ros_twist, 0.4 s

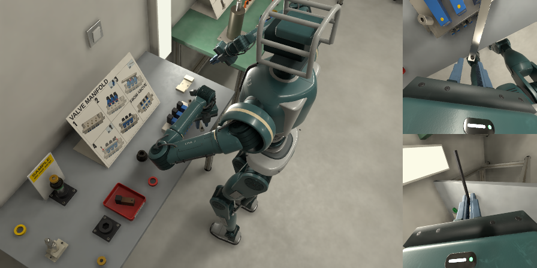R 411 -287 121, 57 4 -82, -82 -5 -58, 5. L 275 69 112, 1 0 -100, -65 -76 -1, 30. Base. Camera -90 896 1419, 22 -50 -84, -87 -49 7

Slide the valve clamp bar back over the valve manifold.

right_twist: {linear: {x: 0.000, y: 0.000, z: 0.000}, angular: {x: 0.00, y: 0.00, z: 0.00}}
right_gripper: {position: 0.000}
left_twist: {linear: {x: -0.003, y: -0.004, z: -0.013}, angular: {x: 0.00, y: 0.00, z: 0.00}}
left_gripper: {position: 0.030}
cmd_vel: {linear: {x: 0.000, y: 0.000}, angular: {z: 0.000}}
